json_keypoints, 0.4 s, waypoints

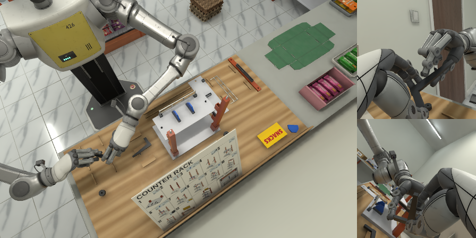R 613 -131 971, 15 74 -66, -7 67 74, 13, tips 15 30 134, 16 71 135, 7 47 80, -11 44 71. L 620 -93 946, 5 -71 -71, -74 44 -50, 45, tips 13 -19 134, 26 -80 136, 7 -79 135, -11 -46 60. Base. Camera 920 67 1701, -33 19 -92, 54 84 -2
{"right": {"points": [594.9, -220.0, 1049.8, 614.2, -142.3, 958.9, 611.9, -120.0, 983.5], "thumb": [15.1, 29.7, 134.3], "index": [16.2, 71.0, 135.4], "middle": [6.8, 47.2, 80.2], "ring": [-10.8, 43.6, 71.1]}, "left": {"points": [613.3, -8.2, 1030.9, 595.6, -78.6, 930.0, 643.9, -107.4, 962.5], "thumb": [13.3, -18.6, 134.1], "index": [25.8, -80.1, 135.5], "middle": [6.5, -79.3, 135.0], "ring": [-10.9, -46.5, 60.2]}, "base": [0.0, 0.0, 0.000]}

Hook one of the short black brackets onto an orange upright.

{"right": {"points": [594.2, -217.5, 1048.4, 613.6, -139.9, 957.4, 611.3, -117.7, 982.0], "thumb": [14.6, 30.0, 134.6], "index": [15.9, 71.4, 135.5], "middle": [6.6, 47.1, 79.6], "ring": [-10.9, 43.6, 71.2]}, "left": {"points": [613.2, -8.3, 1031.1, 601.0, -82.0, 934.0, 638.2, -104.2, 959.0], "thumb": [13.3, -40.6, 130.1], "index": [24.5, -68.8, 133.5], "middle": [6.1, -69.5, 132.2], "ring": [-10.9, -45.9, 60.5]}}
